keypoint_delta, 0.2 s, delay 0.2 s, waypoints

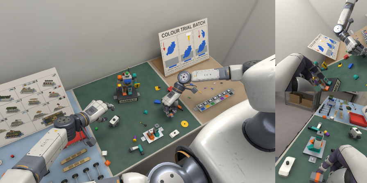R 232 902 545, 14 91 -39, -90 -5 -43, 7, tips 15 30 124, 17 59 126, 6 44 65, -10 41 58, -21 40 52. L -92 727 434, 32 86 38, -55 50 -67, 22, tips 15 -21 124, 15 -73 126, 6 -44 74, -10 -40 66, -21 -39 59. Base. Camera 960, 4 79 61, 100 -5 0

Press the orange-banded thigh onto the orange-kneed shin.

R492475483469511523487507520t502514496i501486494m500501497r499501498l500501499 L501500500495502497500498504t500499500i500499500m500500500r500500500l500500499 B500500501
